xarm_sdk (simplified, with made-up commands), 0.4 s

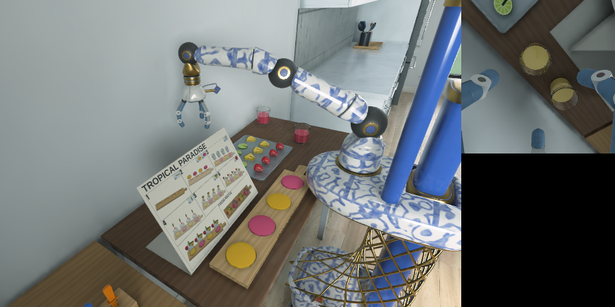R 635 224 274, -1 1 -100, -33 95 1, 98, tips 0 -57 147, 49 28 147, -49 29 147. Base. Camera 2 929 691, 48 -71 -52, -84 -54 -4
arm.set_servo_cartesian([635.3, 223.9, 274.3, 179.6, -0.2, -160.9])
arm.set_gripper_position(584)
arm.move_thumb(0.0, -56.6, 146.6)
arm.move_index(49.2, 28.4, 146.9)
arm.move_middle(-49.4, 28.7, 147.2)
base.move(0.0, 0.0, 0.0)

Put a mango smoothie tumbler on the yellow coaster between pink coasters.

arm.set_servo_cartesian([644.5, 225.1, 168.4, 180.1, 0.2, -164.7])
arm.set_gripper_position(588)
arm.move_thumb(0.0, -56.5, 146.5)
arm.move_index(48.8, 27.9, 146.9)
arm.move_middle(-49.6, 28.8, 147.2)
